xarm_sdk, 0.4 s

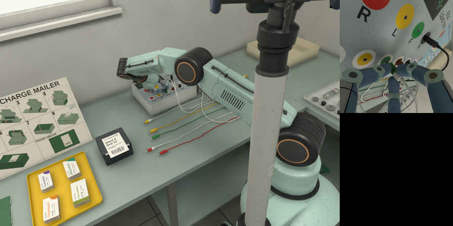R 625 77 109, 7 -72 -69, 7 -69 72, 11, tips 0 -18 147, 11 3 144, -12 2 145. Base. Camera -252 528 785, 67 -36 -65, -52 -85 -6
arm.set_servo_cartesian([624.8, 76.7, 108.9, 133.8, 0.4, 5.8])
arm.set_gripper_position(67)
arm.move_thumb(0.0, -17.7, 146.6)
arm.move_index(10.6, 2.7, 144.5)
arm.move_middle(-11.9, 2.1, 144.7)
base.move(0.0, 0.0, 0.0)

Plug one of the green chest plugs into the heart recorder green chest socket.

arm.set_servo_cartesian([624.7, 76.6, 105.9, 133.9, 0.4, 5.8])
arm.set_gripper_position(0)
arm.move_thumb(0.0, -17.8, 146.6)
arm.move_index(-3.1, 1.4, 138.0)
arm.move_middle(2.3, 1.1, 137.6)
base.move(0.0, -0.1, 0.0)
